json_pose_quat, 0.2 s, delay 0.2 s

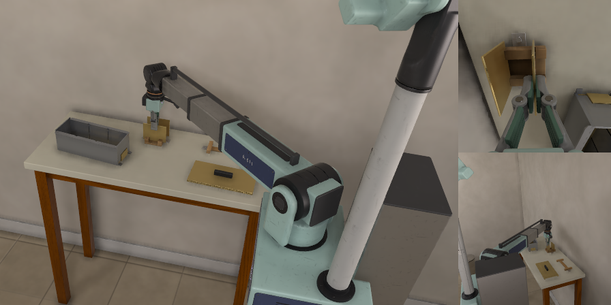R 601 -571 80, 0 0 -100, 1 100 0, 2. Base. Camera 193 886 1050, 6 -81 -58, -98 -15 11
{"arm": {"position": [0.601, -0.571, 0.080], "rotation": [0.002, 0.004, 1.000, 0.000], "gripper": 0.002}, "base": [0.000, 0.000, 0.000]}

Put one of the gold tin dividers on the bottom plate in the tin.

{"arm": {"position": [0.604, -0.569, 0.117], "rotation": [0.002, -0.009, 1.000, 0.001], "gripper": 0.000}}
